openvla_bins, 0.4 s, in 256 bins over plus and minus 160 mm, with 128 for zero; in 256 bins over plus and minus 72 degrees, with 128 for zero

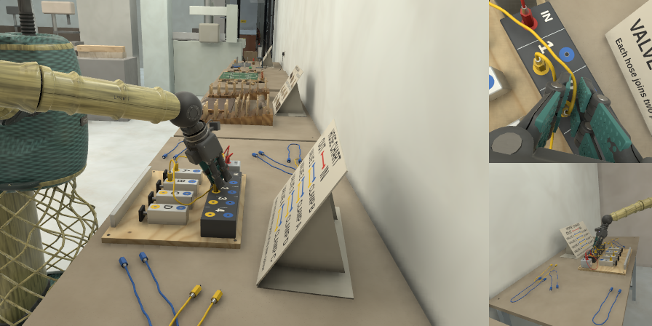R -67 40 1090, 33 73 60, 68 25 -68, 12. Base. Camera 501, 3 -94 -33

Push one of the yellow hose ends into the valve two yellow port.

129 125 128 126 127 130 16 128 128 128
